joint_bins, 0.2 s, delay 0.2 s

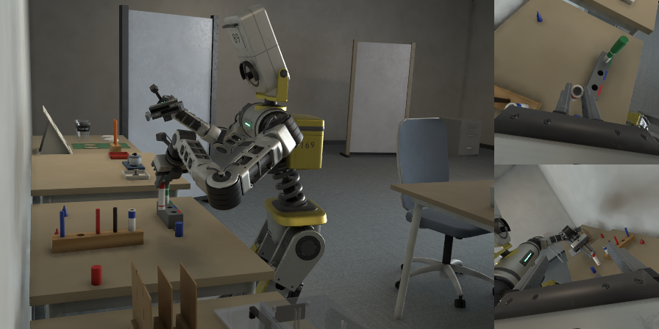R joints 18 61 9 105 -34 80 -37, 373 -251 363, 8 99 -7, 94 -9 -32, 110. L joints 56 43 -60 129 -115 67 13, 386 23 166, 29 -61 -74, -90 -43 0, 19. Torso joints 403. Base. Camera 447 1745 547, -19 -97 -18, -98 18 4

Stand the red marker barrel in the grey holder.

128 128 128 128 128 128 128 255 128 128 128 128 127 128 128 0 128 128 128 128
